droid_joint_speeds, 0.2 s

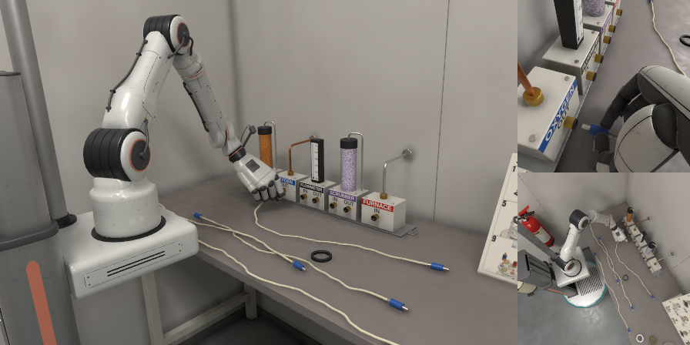R joints -29 38 108 136 -52 9, 644 155 29, 45 15 -88, 1 -99 -16, 0, tips 26 51 154, 26 80 157, 9 64 88, -14 61 78, -32 60 71. Torso joints 506. Base. Camera -276 -924 549, 60 75 -29, 77 -64 -5

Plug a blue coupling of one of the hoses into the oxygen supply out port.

[0.00, 0.03, -0.05, 0.03, -0.02, -0.02, 1.00, 0.000, 0.000, 0.000, 0.000, 0.000, 0.000, 0.000, 0.000, 0.000, 0.000, 0.000, 0.000, 0.000, 0.000, 0.000, 0.000, 0.000, 0.000, 0.00]
